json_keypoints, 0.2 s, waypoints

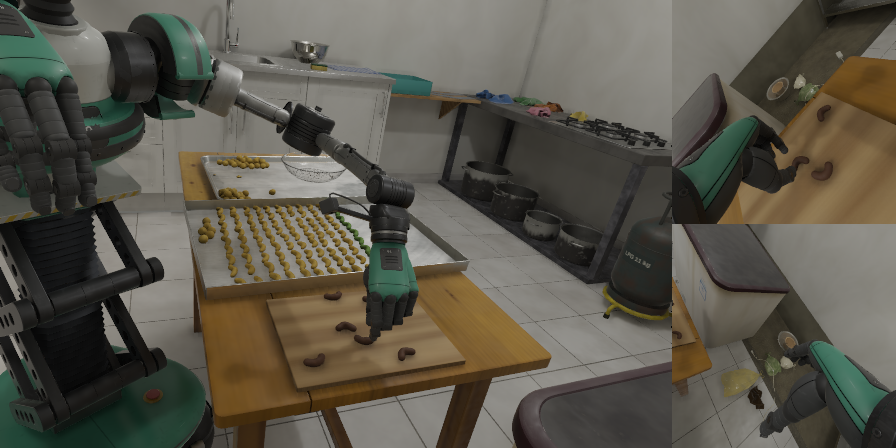R 488 -167 337, 0 0 -100, 100 0 0, 96, tips 15 -12 123, 21 106 124, 4 106 125, -13 107 122, -28 104 102. L 616 227 46, 0 1 -100, -70 72 1, 11, tips 15 -28 124, 15 -65 125, 7 -44 74, -10 -40 66, -21 -39 59. Base. Camera 903 -307 490, -54 74 -41, 76 63 13
{"right": {"points": [487.8, -167.5, 457.1, 430.0, -167.5, 337.0, 546.0, -167.5, 337.2], "thumb": [14.9, -12.0, 123.1], "index": [21.1, 105.6, 124.2], "middle": [3.9, 106.3, 125.3], "ring": [-12.6, 106.7, 121.6], "little": [-28.1, 104.4, 102.2]}, "left": {"points": [615.8, 225.5, 166.3, 605.1, 238.0, 46.5, 626.7, 215.6, 46.2], "thumb": [14.6, -28.5, 124.3], "index": [15.0, -65.1, 125.0], "middle": [6.5, -44.1, 73.7], "ring": [-10.0, -40.3, 66.0], "little": [-21.1, -39.2, 59.3]}, "base": [0.0, 0.0, 0.000]}

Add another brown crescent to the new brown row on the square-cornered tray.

{"right": {"points": [487.7, -167.5, 457.1, 429.9, -167.4, 337.0, 545.9, -167.4, 337.2]}, "left": {"points": [611.0, 222.0, 149.7, 600.4, 234.4, 29.8, 622.0, 212.1, 29.6], "thumb": [14.6, -29.9, 124.3], "index": [14.5, -65.1, 124.9], "middle": [6.5, -44.1, 73.4], "ring": [-10.1, -40.5, 65.2], "little": [-21.6, -39.1, 59.4]}}
